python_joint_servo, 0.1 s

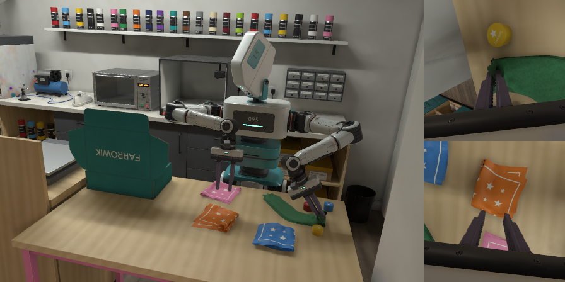R joints 102 21 -95 95 -91 84 74, 499 -52 112, 21 0 -98, 1 -100 0, 41. L joints 101 41 -117 102 -103 99 60, 460 352 34, 0 57 -82, 0 -82 -57, 6. Torso joints 328. Base. Camera 1767 224 747, -92 -24 -32, -27 96 4
right.servo_j([1.776, 0.370, -1.663, 1.665, -1.588, 1.475, 1.287])
right.gripper.move(0.041)
left.servo_j([1.769, 0.713, -2.050, 1.773, -1.804, 1.726, 1.042])
left.gripper.move(0.006)
torso.move(0.328)
base.move(0.000, 0.000, 0.000)

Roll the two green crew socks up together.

right.servo_j([1.775, 0.371, -1.662, 1.665, -1.587, 1.474, 1.287])
left.servo_j([1.734, 0.600, -2.085, 1.735, -1.829, 1.803, 1.118])
left.gripper.move(0.004)
